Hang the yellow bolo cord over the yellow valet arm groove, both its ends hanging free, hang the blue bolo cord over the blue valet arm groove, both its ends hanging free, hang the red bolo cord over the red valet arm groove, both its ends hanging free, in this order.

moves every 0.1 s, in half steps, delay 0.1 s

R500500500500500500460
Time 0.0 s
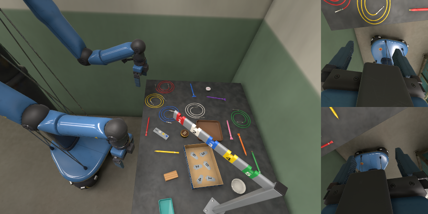C553 R467681313500600500468500405094e389631330 L476681432500600500468500405094e400645441

R498502504500498500460
R497504511500492500460
R494510525500484500500
R491516542500476500500
R488520551500468500460
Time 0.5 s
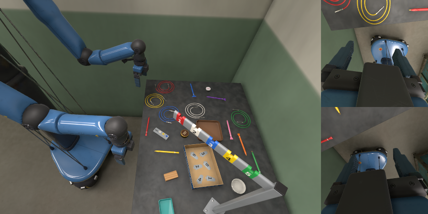C553 R466683319500600500480500402070e387633332 L476681432500600500468500405094e400645441

R486522555500464500500
R483526558500464500500
R483526558500464500500
R485524556500464500500
R486524555500464500500
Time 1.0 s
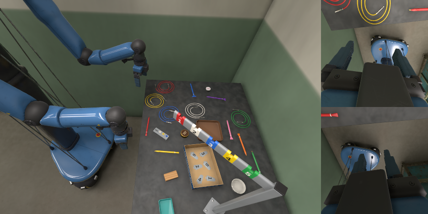C553 R462690335500600500515500401044e382637339 L476681432500600500468500405094e400645441

R486524555500464500500
R486524555501462499500
R486524555503462500500
R485524556501464501500
R485522556500464500500
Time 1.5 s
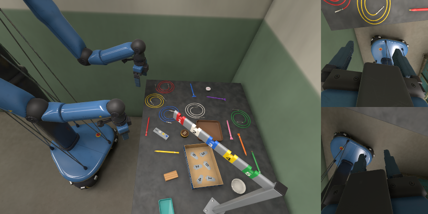C553 R458697350500600500549500413044e378639345 L476681432500600500468500405094e400645441

R486524555500464500500
R485524553500466500500
R486522549500468500500
R489516538500474500500
R492508524501484499500
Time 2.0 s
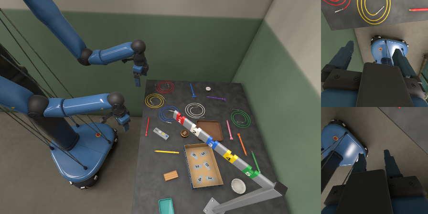C553 R454704365500600500575500433044e376640350 L476681432500600500468500405094e400645441

R495504513501492499500
R498502504
hold
hold
hold
B503502502
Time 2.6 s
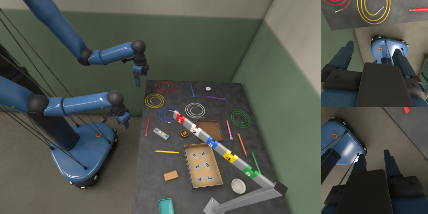C553 R454704366500600500576500435044e375641350 L476681432500600500468500405094e400645441

B508505504
L501500501 B513509507
B517512510
B521515512
B525518514
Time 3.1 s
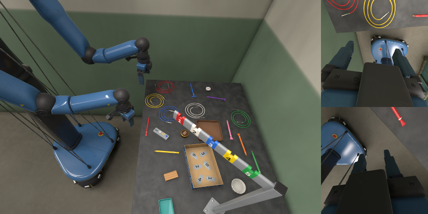C553 R463704372500600500578500437044e385641354 L484681439500600500471500404094e408645445

B528520515
B531521517
B533522518
B533523519
B533524519
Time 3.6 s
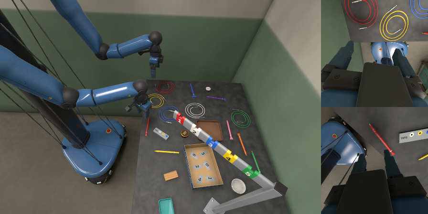C553 R485704387500600500582500443044e409641364 L501681456500600500478500403094e425645457

B533524519
B532523518
B530521517
B527519515
B524516513
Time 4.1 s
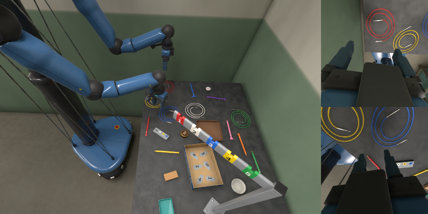C553 R506704404500600500586500448044e431641376 L517681474500600500484500401094e441645469

B520514511
B516511509
B511508507
B507504504
hold
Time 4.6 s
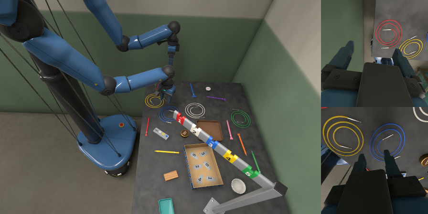C553 R515704413500600500587500451044e441641382 L524681483500600500487500401094e448645475

hold
hold
hold
hold
hold
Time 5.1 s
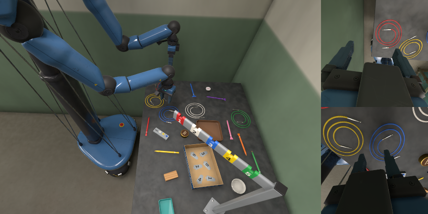C553 R515704412500600500587500451044e441641382 L524681482500600500487500401094e448645475

R497502506500496500500
R494504511500490500500
R490510521500484500500
R488514531500478500500
R491514537500474500500
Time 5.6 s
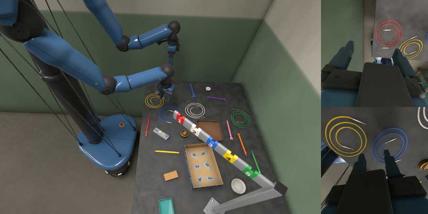C553 R513706417500600500592500462044e441641383 L524681482500600500487500401094e448645475

R492514538500474500500
R495510530500482500500
R495506518500490500500
R497502508500494500500
hold
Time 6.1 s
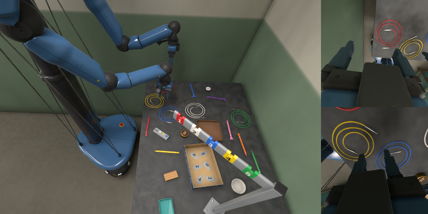C553 R512709424500600500597500476044e442639387 L524681482500600500487500401094e448645475

hold
hold
R511542503500502500470
R521578508
R514570506
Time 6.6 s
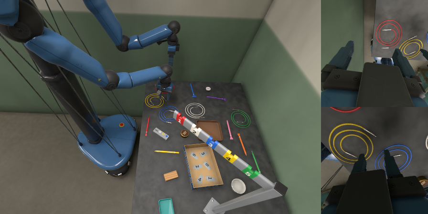C553 R514718424500600500597500476044e446636389 L524681482500600500487500401094e448645475

R504546502501500499500
R499530499
R499518499
R497512500
R500510500
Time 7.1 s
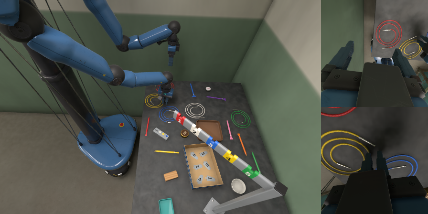C553 R514727424500600500597500476014e450633391 L524681482500600500487500401094e448645475

R501510501
R501508501
hold
hold
R503504497
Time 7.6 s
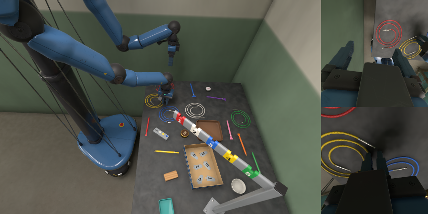C553 R515727425500600500597500476014e452632392 L524681482500600500487500401094e448645475

R506504497
R509504497
R510504496
R506498497
R499490499500500500500
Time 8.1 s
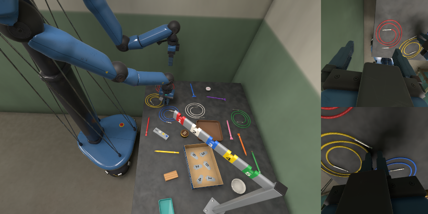C553 R516727424500600500597500476014e454630392 L524681482500600500487500401094e448645475

R487490501
R477496505
R482504504
R493510501
R499512501
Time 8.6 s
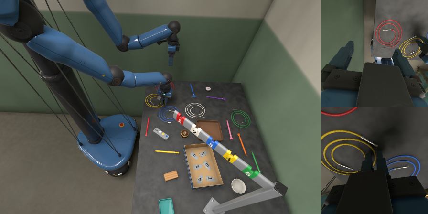C553 R513727425500600500597500476014e450633391 L524681482500600500487500401094e448645475

R501510501
R500506500
hold
R500504500500500500486
hold
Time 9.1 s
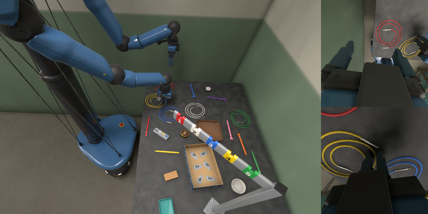C553 R513728425500600500597500476014e451632392 L524681482500600500487500401094e448645475

hold
hold
hold
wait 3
R500500500
R500494500
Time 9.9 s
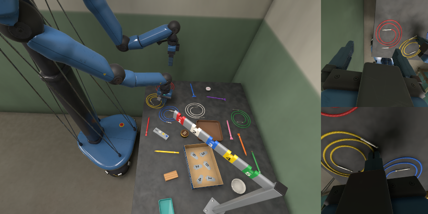C553 R513728425500600500597500476002e451633392 L524681482500600500487500401094e448645475

R500484500
R500472500501500499500
R496464498503500497500
R496458498503502497500
R493452498504502496500
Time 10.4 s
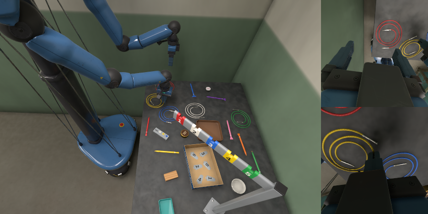C553 R513719425502600502597498475002e444638388 L524681482500600500487500401094e448645475

R493444498506500494500
R492436500507502493500
R492428500509502492500
R487420498512502492500
R486412500513502490500
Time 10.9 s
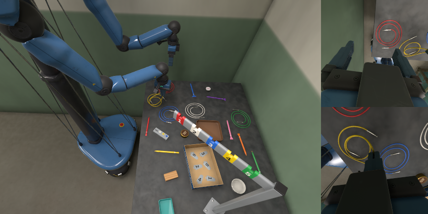C553 R510699425510599511596493473002e434644382 L524681482500600500487500401094e448645475

R486404500513502488500
R484398498514504486500
R486394500519504485500
R486394500520502483500
R489394500520504483500
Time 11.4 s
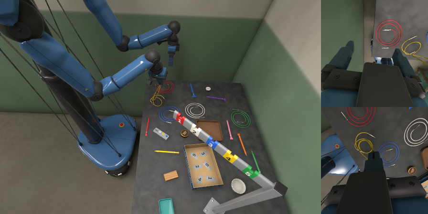C553 R506673424524594525594484469002e425647377 L524681482500600500487500401094e448645475

R492394500520504483500
R494392500522504485500
R500392500522504485500
R506392500522504485500
R508392500522504485500
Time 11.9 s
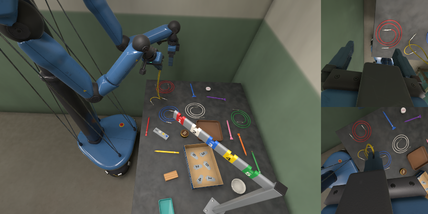C553 R505643424539582542589477462002e427647376 L524681482500600500487500401094e448645475

R513394499520504483500
R518398496519506485500
R523404498520506486500
R526410498519506488500
R527418496514504489500
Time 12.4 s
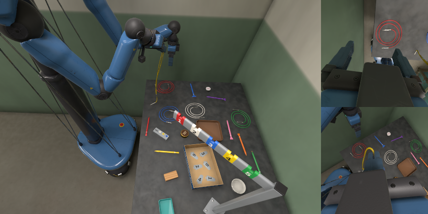C553 R510615424552567553584473452002e438643378 L524681482500600500487500401094e448645475

R526426495513504490500
R524434496512504492500
R523442495512504492500
R521452496509504492500
R518460496506504494500
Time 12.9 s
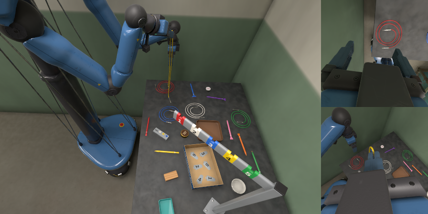C553 R517598422559556558580472446002e449637379 L524681482500600500487500401094e448645475

R516468496504502496500
R516476496503502497500
R513484496503502497500
R509490497
hold
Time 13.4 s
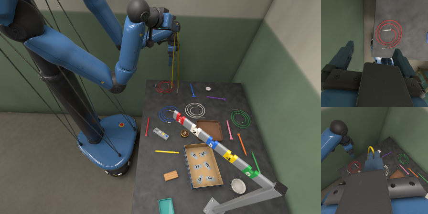C553 R521592421561553558578471444002e454634379 L524681482500600500487500401094e448645475

R500498500
hold
hold
hold
hold
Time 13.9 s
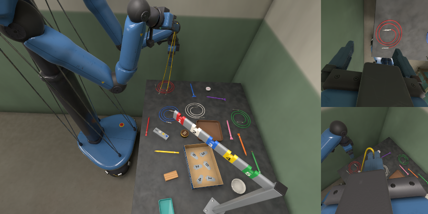C553 R521591421561553558578471444002e454633379 L524681482500600500487500401094e448645475

B499497496
B497489484
B494478469
B491468455
R492496480503500500500 B488460443
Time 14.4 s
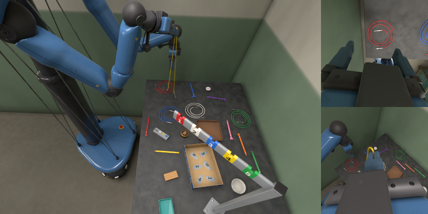C553 R516592398567554551571471436002e446633365 L526682457500600499476499403094e449645462

B486455436
B486454435
R496498504 B487457437
B488463444
B491470455
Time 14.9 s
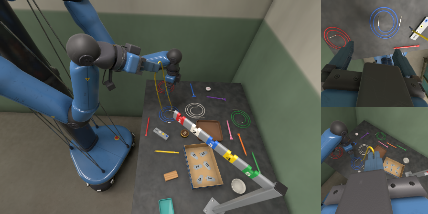C553 R494591344578553534554472421002e419633330 L517681400500600501454501411094e445645424

B494479470
B498490486
hold
hold
hold
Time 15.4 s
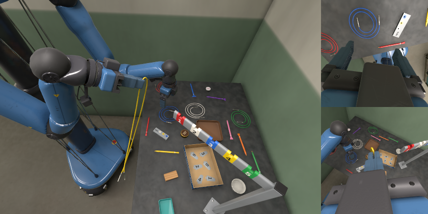C553 R490592338579553531551472419002e412633323 L516681393500600500451500413094e442645415

hold
hold
hold
hold
hold
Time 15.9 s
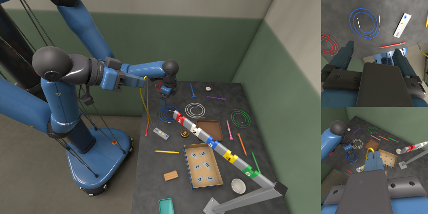C553 R489591337579553531551472419002e412633323 L515681392500600500451500413094e442645415

hold
hold
hold
hold
hold
